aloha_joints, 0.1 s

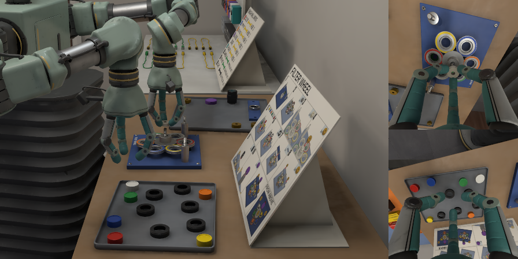R joints 89 64 -77 119 -129 125 131, 412 -329 132, 0 0 -100, 50 87 0, 37, tips 0 -27 146, 23 13 147, -23 13 147. L joints 98 16 -96 110 -115 100 -64, 412 7 95, 0 0 -100, -60 -80 0, 20, tips 0 18 146, 16 -9 146, -16 -9 146. Torso joints 337. Base. Camera 753 -1381 573, -17 93 -33, 98 19 1
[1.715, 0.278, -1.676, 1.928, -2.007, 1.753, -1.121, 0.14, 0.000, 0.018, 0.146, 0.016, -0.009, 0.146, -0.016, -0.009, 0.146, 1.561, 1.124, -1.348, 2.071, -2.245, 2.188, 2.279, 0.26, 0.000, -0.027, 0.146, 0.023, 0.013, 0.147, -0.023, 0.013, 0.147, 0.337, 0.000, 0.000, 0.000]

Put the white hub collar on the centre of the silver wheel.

[1.704, 0.278, -1.683, 1.928, -2.016, 1.744, -1.117, 0.04, 0.000, 0.008, 0.142, 0.004, -0.002, 0.140, -0.003, -0.002, 0.140, 1.561, 1.124, -1.348, 2.071, -2.245, 2.188, 2.278, 0.26, 0.000, -0.026, 0.147, 0.023, 0.014, 0.147, -0.023, 0.014, 0.147, 0.337, 0.000, 0.000, 0.000]
